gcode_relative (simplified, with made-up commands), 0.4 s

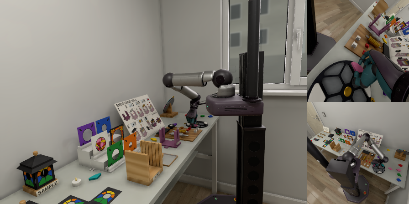R 227 -281 12, -2 -5 -100, 34 94 -5, 14, tips 17 26 107, 17 66 108, 6 45 63, -10 43 56, -22 41 51. Base. Camera 258 1208 485, 18 -97 -18, -98 -17 -6

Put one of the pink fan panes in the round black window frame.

G91 G1 X-0.1 Y0.0 Z-3.4 A-1.3 B-7.1 C0.1 S0.0
